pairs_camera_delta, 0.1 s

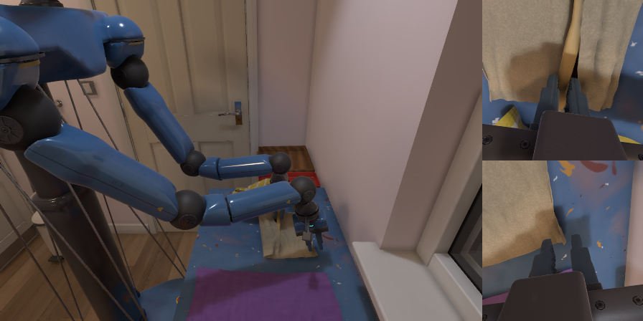R 234 269 803, 28 85 45, 96 -22 -19, 22. L 142 204 954, 5 87 48, -99 -3 14, 14. Base. Camera 1504, -5 -87 -48

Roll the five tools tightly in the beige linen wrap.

R: position x=+0 y=+0 z=+0 | L: position x=+5 y=+0 z=-2 rotation rx=-0.1 ry=-1.3 rz=-0.7 grip=-2 | base forward=+0 left=+0 turn_left=+0.0
